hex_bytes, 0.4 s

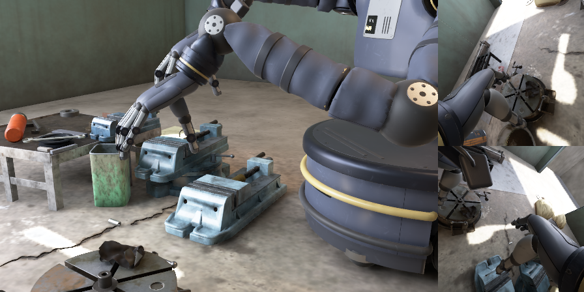R -62 159 931, 0 100 0, -98 0 -21, 96, tips 15 -12 123, 21 106 124, 4 106 125, -13 107 122, -28 104 102. L -102 223 728, 0 100 0, 99 0 14, 96, tips 15 12 123, 21 -106 124, 4 -107 125, -13 -107 122, -27 -103 103. Camera 553, 0 29 96, 100 0 0

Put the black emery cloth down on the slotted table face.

done
